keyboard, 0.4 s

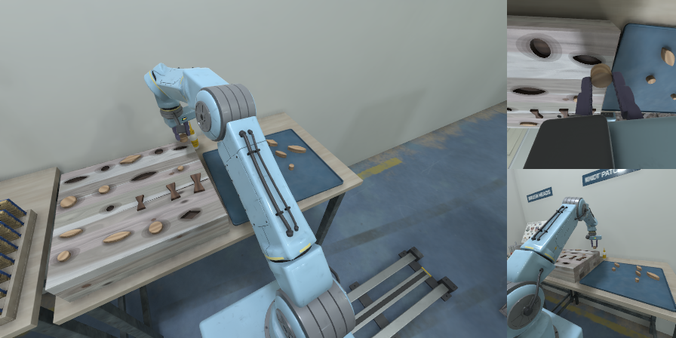R -261 472 637, 0 100 1, 74 0 67, 28. Base. Camera 629, 0 71 71, 100 0 0

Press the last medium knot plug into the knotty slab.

> a74 f4 s22 x28
